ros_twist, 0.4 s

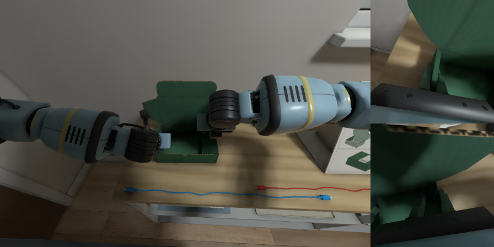R 543 -81 61, 43 -1 -90, 1 -100 2, 34. L 529 117 24, 65 1 -76, 3 -100 1, 9. Base. Camera 220 2 454, 67 3 -74, 4 -100 0

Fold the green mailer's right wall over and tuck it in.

right_twist: {linear: {x: 0.007, y: -0.026, z: -0.040}, angular: {x: -0.01, y: -0.38, z: 0.00}}
right_gripper: {position: 0.017}
left_twist: {linear: {x: 0.000, y: 0.001, z: 0.000}, angular: {x: 0.00, y: 0.00, z: 0.00}}
left_gripper: {position: 0.007}
cmd_vel: {linear: {x: 0.000, y: 0.000}, angular: {z: 0.000}}
